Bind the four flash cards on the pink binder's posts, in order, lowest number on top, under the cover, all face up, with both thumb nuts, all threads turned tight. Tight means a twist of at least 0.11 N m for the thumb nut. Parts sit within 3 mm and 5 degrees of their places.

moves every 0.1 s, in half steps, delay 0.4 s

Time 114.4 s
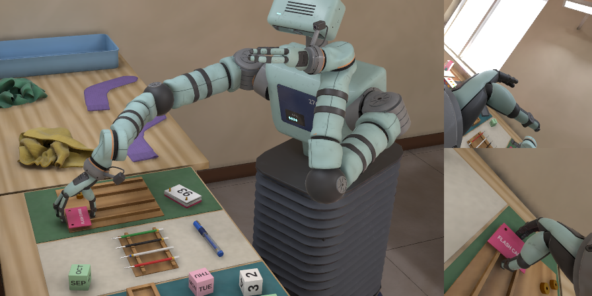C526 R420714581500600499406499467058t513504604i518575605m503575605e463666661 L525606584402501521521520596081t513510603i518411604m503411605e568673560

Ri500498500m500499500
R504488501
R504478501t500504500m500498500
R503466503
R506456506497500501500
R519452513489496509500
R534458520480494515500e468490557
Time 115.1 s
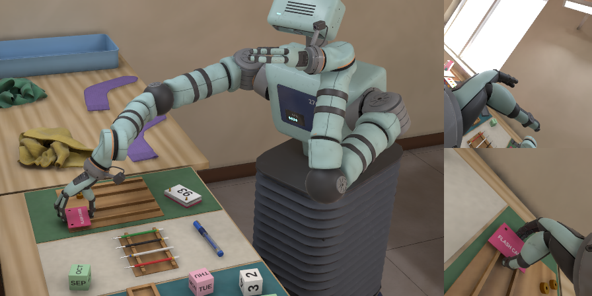C526 R420713580500600499406499467051t513508604i518572605m503572605e463665661 L525606584402501521521520596081t513510603i518411604m503411605e568673560

R547472530475492519500
R561486537474490521500
R573492541474486521500
R580498544476484522500
R589500549483482520500
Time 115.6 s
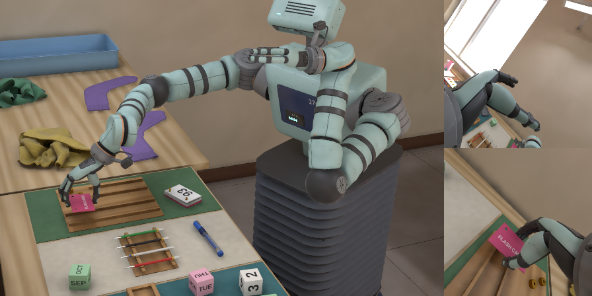C526 R424703582493599491407491465051t513508604i518572605m503572605e459662670 L525606584402501521521520596081t513510603i518411604m503411605e568673560

R597500551492480516500e496510545
R599500550504478508500e497498528
R596498549515478501500e497492516
R589498544523480493500e497486501
R580496537528484486500e499480491
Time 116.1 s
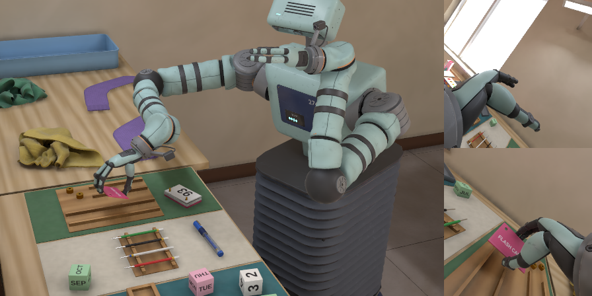C526 R443701593476592468417464458051t513508604i518572605m503571605e454666689 L525606584402501521521520596081t513510603i518411604m503411605e568673560

R573498535531486483500e499476483
R563498532532488481500
R554502526529490482500
R544506519524492485500
R533514515516496489500
